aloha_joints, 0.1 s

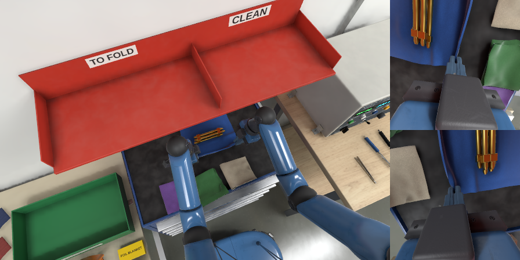R joints -7 28 88 18 -109 -80, 595 -89 33, 7 30 -95, 100 5 8, 4. L joints -4 25 93 17 -110 -77, 584 116 32, 9 -28 -95, -100 -4 -8, 4. Torso joints 740. Base. Camera 249 197 991, 43 -11 -90, -29 -96 -2
[-0.076, 0.436, 1.616, 0.299, -1.924, -1.349, 0.04, -0.121, 0.482, 1.542, 0.307, -1.903, -1.391, 0.04, 0.740, 0.000, 0.000, 0.000]

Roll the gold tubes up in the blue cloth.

[-0.050, 0.425, 1.656, 0.352, -1.889, -1.359, 0.04, -0.095, 0.474, 1.574, 0.367, -1.870, -1.409, 0.04, 0.740, 0.000, 0.000, 0.000]
